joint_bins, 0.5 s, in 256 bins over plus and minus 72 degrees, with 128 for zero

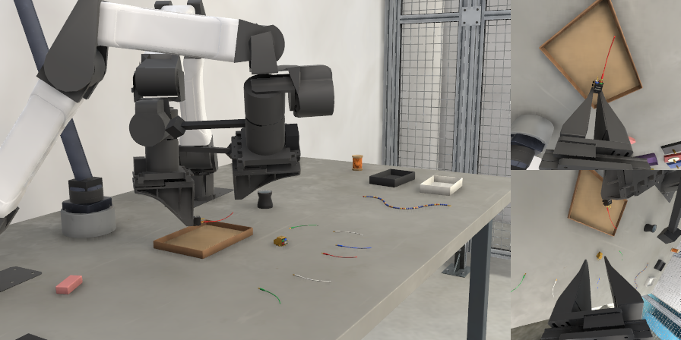R joints 31 36 63 80 58 1, 348 -25 123, -25 47 -85, -43 73 53, 28. L joints 67 15 105 58 89 -71, 222 16 45, -1 -4 -100, 67 -74 3, 10. Camera 811 -825 340, -46 86 -20, 88 47 -2

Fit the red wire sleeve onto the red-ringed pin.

126 130 123 131 132 128 96 127 135 130 122 127 128 0
